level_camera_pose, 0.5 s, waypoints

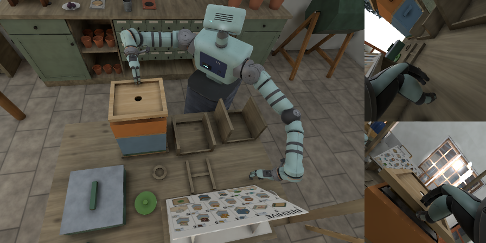R -162 596 628, 8 89 -46, 15 -46 -87, 15, tips 13 25 105, 20 52 106, 6 52 107. L 477 935 298, 0 100 0, 99 0 -13, 31, tips 12 -18 104, 18 -61 105, 4 -61 105. Base. Camera 985, 7 82 57, 100 -8 0
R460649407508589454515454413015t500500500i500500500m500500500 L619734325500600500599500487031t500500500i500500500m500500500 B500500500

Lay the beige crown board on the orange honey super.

R458652408508588454515453413000t502517495i499491497m499489494 Lt500501500
